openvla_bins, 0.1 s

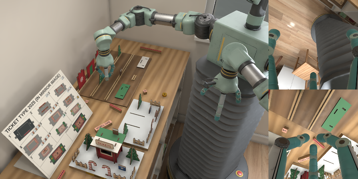R -153 -73 1414, 0 74 67, 94 22 -25, 19, tips 0 -18 146, 15 9 146, -15 9 147. L 344 55 1039, 0 74 67, -65 -51 56, 142, tips 0 82 147, 71 -41 147, -71 -41 147. Base. Camera 1053, 0 -74 -67

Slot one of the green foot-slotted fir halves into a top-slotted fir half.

121 118 144 128 128 128 35 128 128 128 128 128 128 128 128 128 128 128 128 128 128 128 255 128 128 128 128 128 128 128 128 128 128 128 128
